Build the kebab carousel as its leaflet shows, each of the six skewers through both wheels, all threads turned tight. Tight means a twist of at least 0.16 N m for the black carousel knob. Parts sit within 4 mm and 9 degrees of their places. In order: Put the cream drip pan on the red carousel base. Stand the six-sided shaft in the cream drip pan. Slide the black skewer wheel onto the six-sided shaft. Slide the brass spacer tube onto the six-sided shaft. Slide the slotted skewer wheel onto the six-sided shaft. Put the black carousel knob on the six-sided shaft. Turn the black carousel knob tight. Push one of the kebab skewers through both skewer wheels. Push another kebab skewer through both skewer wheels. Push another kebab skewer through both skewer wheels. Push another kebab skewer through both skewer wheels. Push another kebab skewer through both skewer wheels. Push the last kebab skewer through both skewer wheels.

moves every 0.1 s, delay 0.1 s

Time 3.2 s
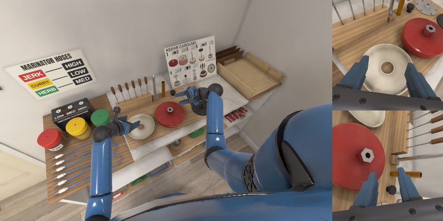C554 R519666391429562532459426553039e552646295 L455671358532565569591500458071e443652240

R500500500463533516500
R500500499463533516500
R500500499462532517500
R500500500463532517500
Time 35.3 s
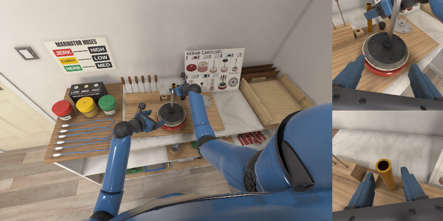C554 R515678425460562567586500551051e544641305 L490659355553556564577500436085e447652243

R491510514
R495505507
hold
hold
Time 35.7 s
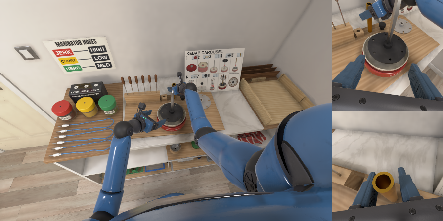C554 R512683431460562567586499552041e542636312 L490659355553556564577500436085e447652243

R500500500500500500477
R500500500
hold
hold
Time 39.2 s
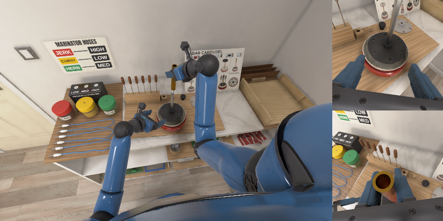C554 R506612385451562561578500563028e541641304 L490659355553556564577500436085e447652243

R498503499
R500505499
R500505499
R500504499
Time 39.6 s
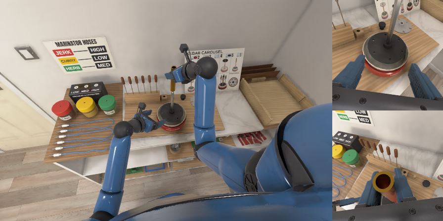C554 R506614385451562561578500563028e541642302 L490659355553556564577500436085e447652243

R500505499
R501505499
R501504500
R500505500
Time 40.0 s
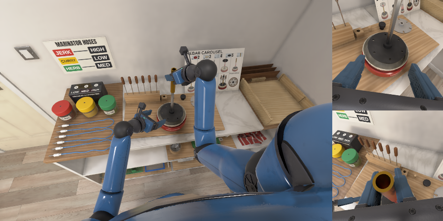C554 R506616385451562561578500563028e541643300 L490659355553556564577500436085e447652243

R500505499
R500505499
R500504499
R500504499
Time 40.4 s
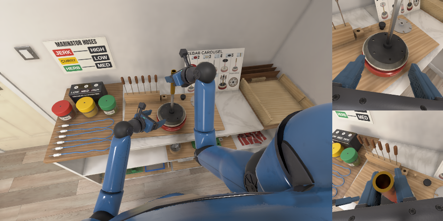C554 R506619385451562561578500563028e542644298 L490659355553556564577500436085e447652243

R500505499
R500504499
hold
hold
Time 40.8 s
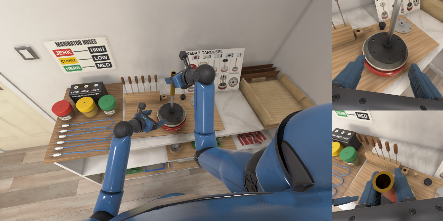C554 R506621385451562561578500563028e542645297 L490659355553556564577500436085e447652243

hold
R500509500
R500520500
R501530499
R501536499
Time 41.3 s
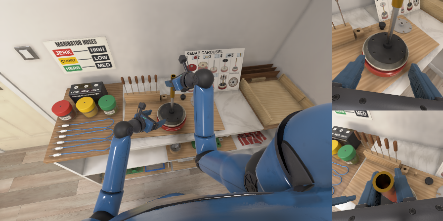C554 R506627385451562561578500563028e542646293 L490659355553556564577500436085e447652243

R500539499
R500539500
R500539500
R501537499500500499500
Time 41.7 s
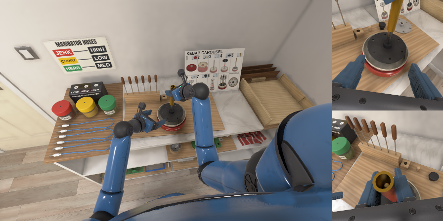C554 R506645385451562561578500563028e544650283 L490659355553556564577500436085e447652243

R501530499
R500522499
R500511500
hold
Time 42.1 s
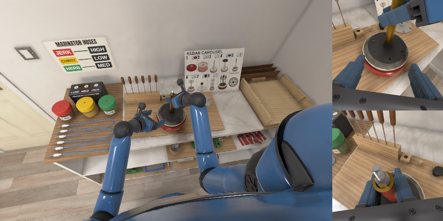C554 R506656385451562561578500563028e545651276 L490659355553556564577500436085e447652243

R501499499
hold
R500500500501500500515
R500499500
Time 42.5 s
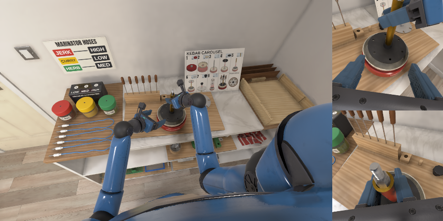C554 R506657385451562561578500563028e545652276 L490659355553556564577500436085e447652243

hold
hold
hold
hold
hold
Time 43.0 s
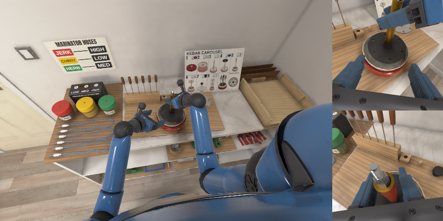C554 R506657385451562562578499563043e545652276 L490659355553556564577500436085e447652243

hold
R508498490
R517497481
R526502479500502500500
R532509484500505500503
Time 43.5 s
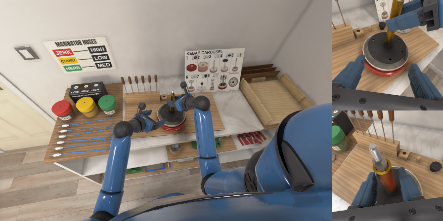C554 R511657380451562562578499562043e546652271 L490659355553556564577500436085e447652243

R537518500501509501500
R541525517501511501506
R543527525501512500500
R544525528502513500500
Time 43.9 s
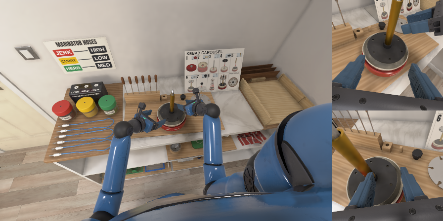C554 R525664380458561567585500553049e547653265 L490659356553556564577500436085e447652243

R543523529502513500500
R542522532501513500504
R539522535501513501500
R536522538502514501500
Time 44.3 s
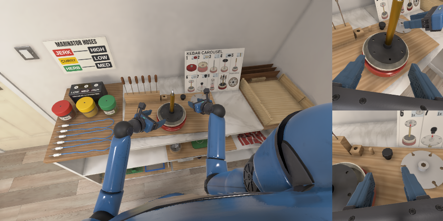C554 R544675393471559575593499536053e549652270 L490659355553556564577500436085e447652243

R534521540502513500500
R532519539501512500503
R526515531501510500500
R518511521501507499500
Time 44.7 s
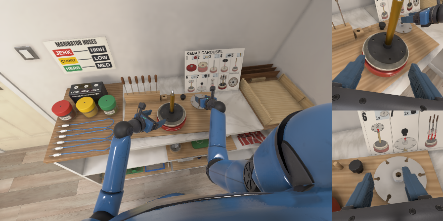C554 R561685411486557581599500516056e552650283 L490659355553556564577500436085e447652243

R509505511501504500500
R503500503
hold
hold
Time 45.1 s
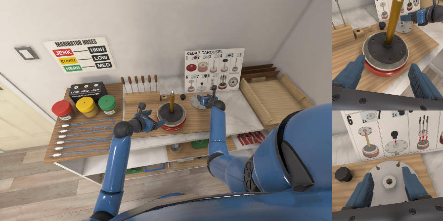C554 R565687415490556582599500512056e554648289 L490659355553556564577500436085e447652243

R499507502499501499497
R498515505499501499492
R498519506
R498520506500500500493
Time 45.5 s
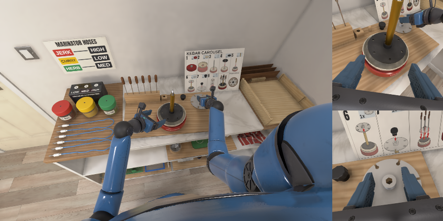C554 R565691416492557582599499511048e554647290 L490659355553556564577500436085e447652243

R499517505
R499513504
R500507501
R500501500
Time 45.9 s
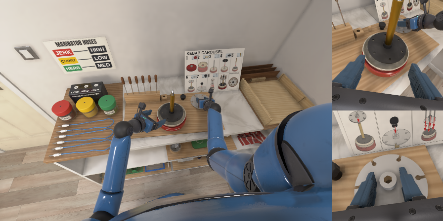C554 R564699418492557582599499511045e554646294 L490659355553556564577500436085e447652243

hold
R500500500500500500473
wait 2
R500499500
hold
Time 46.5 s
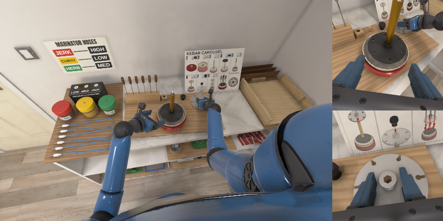C554 R564699418492557582599499511040e554646294 L490659355553556564577500436085e447652243

hold
hold
hold
R499489500
R498476499500499500500
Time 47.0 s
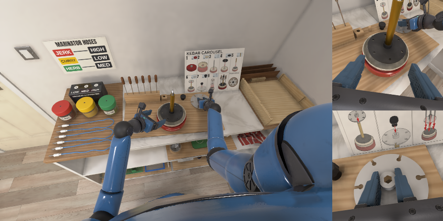C554 R564699418492557582599499511029e554646294 L490659355553556564577500436085e447652243

R495463497500496500500
R491455494500492500500
R486451491500489500500
R482451490501486500500
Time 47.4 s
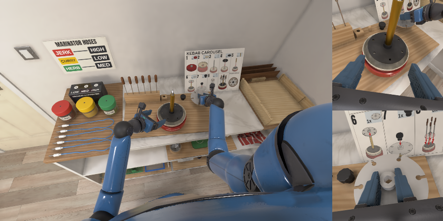C554 R562685417487558581599499517029e554647291 L490659355553556564577500436085e447652243

R481453489501485500500
R480453488500485501500
R479454487500485501500
R477454486501485500500
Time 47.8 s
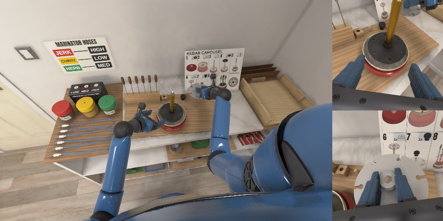C554 R554664412470558576593499537029e554647291 L490659355553556564577500436085e447652243

R475455485501484500500
R474455485500484500500
R473456484500485500500
R472458483500485501500
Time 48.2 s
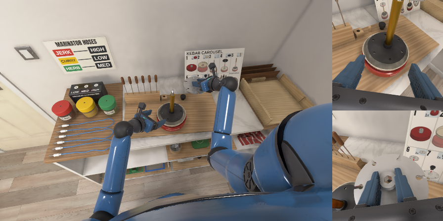C554 R545647407456557569584499555029e555645296 L490659355553556564577500436085e447652243

R470462480500484501500
R466467476500483500500
R462476471500483500500
R460484468500484501500
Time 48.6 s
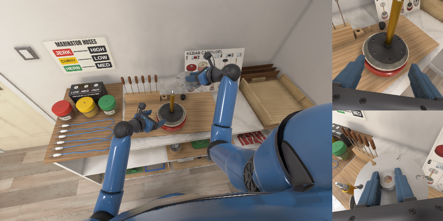C554 R530629397440558555567499574029e554642301 L490659355553556564577500436085e447652243

R459491466500484501500
R462497467500485501500
R473505477500490500500
R485511487500494500500
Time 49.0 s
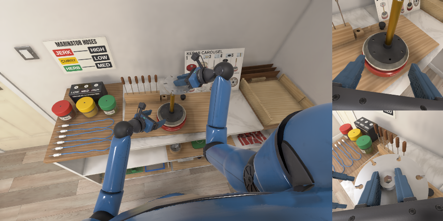C554 R513625383428558540548499588029e550643300 L490659355553556564577500436085e447652243

R494508494
R499503498500499501500
R500499500
hold
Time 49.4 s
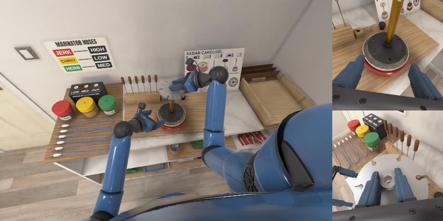C554 R509628380427558536543500590029e549645297 L490659355553556564577500436085e447652243

hold
hold
hold
R500499499
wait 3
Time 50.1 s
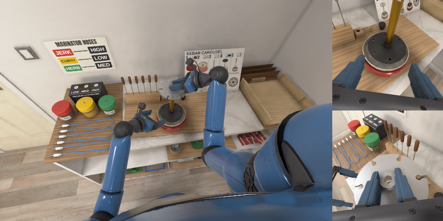C554 R509628380426557536543500590029e549645297 L490659355553556564577500436085e447652243

R499500499
R499501499501500500500
R500503499
R500504499
R500505499
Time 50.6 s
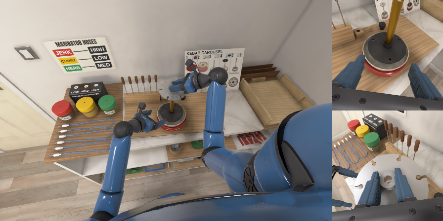C554 R508629380426557536543499590029e549645296 L490659355553556564577500436085e447652243

R500505499
R500505500
R500505500
R500505500
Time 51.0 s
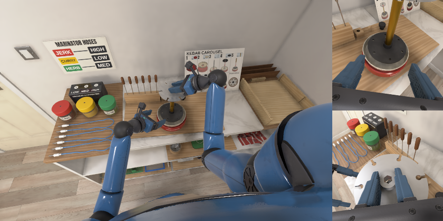C554 R508632380426557536543499590029e549646295 L490659355553556564577500436085e447652243

R501505499
R501504499
R500504499
R500505499
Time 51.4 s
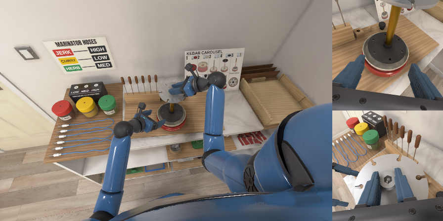C554 R509634380426557536543499590029e549646293 L490659355553556564577500436085e447652243

R500505500
R500505500
R500504499
R500504499
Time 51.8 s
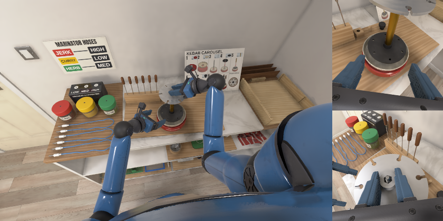C554 R508637380426557536543499590029e549647292 L490659355553556564577500436085e447652243

R500505500
hold
R500500499
hold
